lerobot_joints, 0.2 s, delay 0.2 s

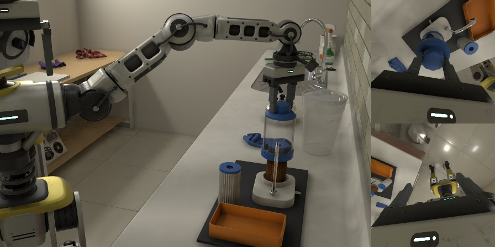R joints 153 -7 -111 53 155 -109 59, 337 53 477, 0 0 -100, 0 -100 0, 110. L joints -3 128 -56 46 -23 87 120, 177 733 281, 0 0 -100, 12 -99 0, 48. Torso joints 463. Base. Camera 1099 90 647, -87 33 -36, 36 93 0
{"right_j1.pos": 152.6, "right_j2.pos": -6.5, "right_j3.pos": -110.9, "right_j4.pos": 52.7, "right_j5.pos": 155.3, "right_j6.pos": -109.1, "right_j7.pos": 58.7, "right_grip.pos": 100, "left_j1.pos": -2.6, "left_j2.pos": 128.5, "left_j3.pos": -56.3, "left_j4.pos": 46.3, "left_j5.pos": -23.3, "left_j6.pos": 86.7, "left_j7.pos": 120.4, "left_grip.pos": 44, "t1.pos": 463.3, "forward.pos": 0.0, "left.pos": 0.0, "turn_left.pos": 0.0}

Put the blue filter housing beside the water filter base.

{"right_j1.pos": 152.6, "right_j2.pos": -6.4, "right_j3.pos": -110.9, "right_j4.pos": 52.8, "right_j5.pos": 155.3, "right_j6.pos": -109.1, "right_j7.pos": 58.7, "right_grip.pos": 100, "left_j1.pos": -3.3, "left_j2.pos": 125.9, "left_j3.pos": -56.2, "left_j4.pos": 29.4, "left_j5.pos": -24.1, "left_j6.pos": 98.6, "left_j7.pos": 113.5, "left_grip.pos": 34, "t1.pos": 463.4, "forward.pos": 0.0, "left.pos": 0.0, "turn_left.pos": 0.0}
